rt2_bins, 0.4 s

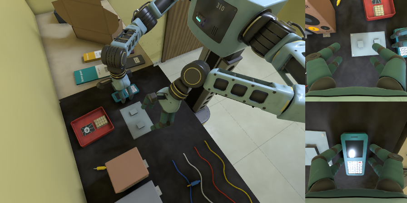R 542 25 17, 1 1 -100, 7 -100 -1, 59, tips 19 -38 132, 19 37 131, -19 38 131, -19 -39 131. L 500 223 105, 55 -5 -84, -9 -100 1, 69, tips 19 43 129, 19 -43 129, -19 -43 129, -19 43 129. Base. Camera 622 404 597, -27 -42 -87, -88 48 4

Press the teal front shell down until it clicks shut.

0 128 128 132 128 126 128 120 128 128 128 128 128 128 128 128 128 128 128 128 128 128 128 128 128 128 97 128 128 128 128 128 128 128 128 128 128 128 128 128 128 128
